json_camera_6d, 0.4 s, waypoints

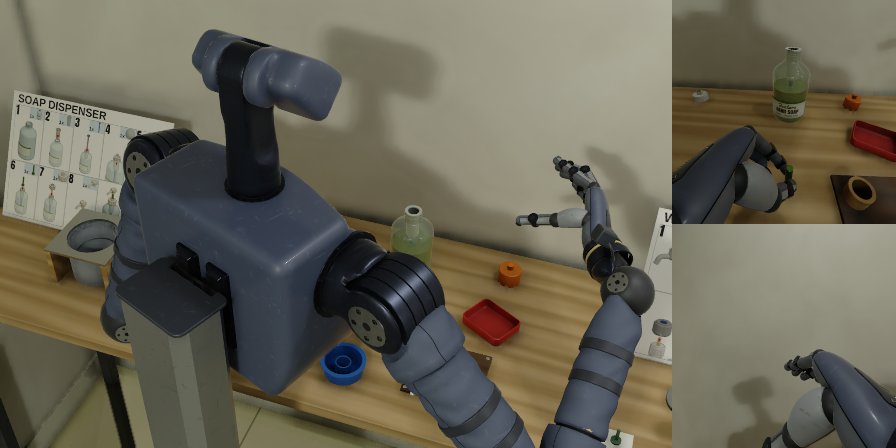R 324 -50 1394, -72 -29 63, 57 -77 29, 96, tips 15 -12 123, 21 106 124, 4 106 125, -13 107 122, -28 104 102. L 78 191 1776, 62 62 48, -3 64 -77, 0, tips 15 -37 124, 16 -58 125, 6 -44 66, -10 -41 57, -21 -40 52. Base. Camera 2201, -1 -77 -64
{"right": {"position": [0.324, -0.050, 1.394], "rotation": [-0.399, -0.572, -0.717, 0.571, -0.767, 0.294], "gripper": 0.096, "thumb": [0.015, -0.012, 0.123], "index": [0.021, 0.106, 0.124], "middle": [0.004, 0.106, 0.125], "ring": [-0.013, 0.107, 0.122], "little": [-0.028, 0.104, 0.102]}, "left": {"position": [0.078, 0.191, 1.776], "rotation": [0.783, -0.461, -0.417, -0.034, 0.638, -0.769], "gripper": 0.000, "thumb": [0.015, -0.037, 0.124], "index": [0.016, -0.058, 0.125], "middle": [0.006, -0.044, 0.066], "ring": [-0.010, -0.041, 0.057], "little": [-0.021, -0.040, 0.052]}, "base": [0.000, 0.000, 0.000]}

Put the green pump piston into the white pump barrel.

{"right": {"position": [0.324, -0.050, 1.394], "rotation": [-0.400, -0.572, -0.716, 0.571, -0.767, 0.294], "gripper": 0.096, "thumb": [0.015, -0.012, 0.123], "index": [0.021, 0.106, 0.124], "middle": [0.004, 0.106, 0.125], "ring": [-0.013, 0.107, 0.122], "little": [-0.028, 0.104, 0.102]}, "left": {"position": [0.088, 0.117, 1.768], "rotation": [0.783, -0.462, -0.417, -0.034, 0.638, -0.769], "gripper": 0.000, "thumb": [0.016, -0.046, 0.122], "index": [0.017, -0.051, 0.123], "middle": [0.006, -0.045, 0.062], "ring": [-0.010, -0.041, 0.057], "little": [-0.021, -0.040, 0.052]}, "base": [0.000, 0.000, 0.000]}
